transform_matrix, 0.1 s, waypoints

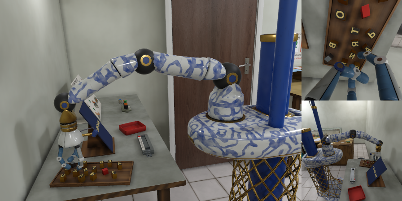R 688 -6 58, 0 -1 -100, 41 91 -1, 36, tips 0 28 103, 21 13 147, -21 12 147. Base. Camera 536 836 523, -18 -95 -27, -98 20 -5
matrix: -0.912 0.409 -0.005 0.688 0.409 0.912 -0.009 -0.006 0.000 -0.010 -1.000 0.058; gripper: 0.036; thumb: 0.000 0.028 0.103; index: 0.021 0.013 0.147; middle: -0.021 0.012 0.147
base: 0.000 0.000 0.000

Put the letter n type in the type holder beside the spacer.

matrix: -0.916 0.401 -0.003 0.685 0.401 0.916 -0.007 -0.012 0.000 -0.008 -1.000 0.051; thumb: 0.000 0.029 0.102; index: 0.022 0.013 0.147; middle: -0.023 0.013 0.147
